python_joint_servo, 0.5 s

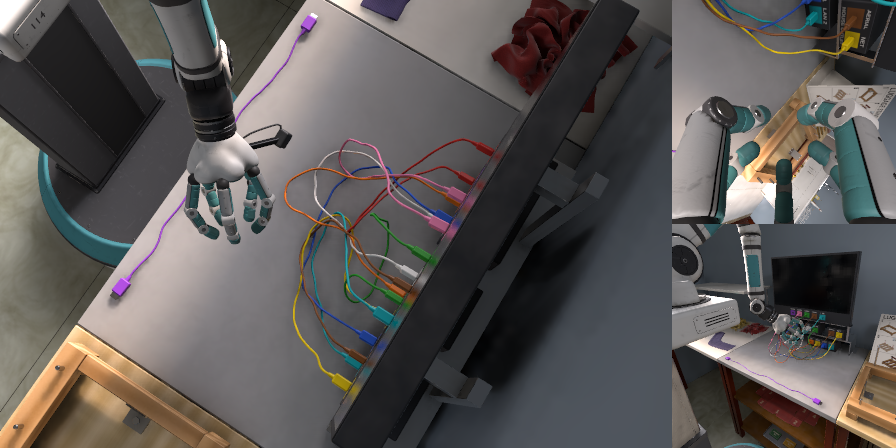R joints -5 46 135 53 -49 38, 493 -118 207, 48 -57 -66, -11 -79 60, 52, tips 0 -34 147, 32 -11 147, 20 27 147, -20 27 147, -32 -10 146. Torso joints 875. Base. Camera 748 -245 1274, -11 19 -98, 85 53 1
arm.servo_j([-0.079, 0.805, 2.361, 0.929, -0.862, 0.665])
arm.gripper.move(0.052)
arm.move_thumb(0.000, -0.034, 0.147)
arm.move_index(0.032, -0.011, 0.147)
arm.move_middle(0.020, 0.027, 0.147)
arm.move_ring(-0.020, 0.027, 0.147)
arm.move_little(-0.032, -0.010, 0.146)
torso.move(0.875)
base.move(0.000, 0.000, 0.000)

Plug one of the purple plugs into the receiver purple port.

arm.servo_j([0.050, 0.937, 2.340, 1.087, -0.874, 0.794])
arm.move_index(0.032, -0.010, 0.147)
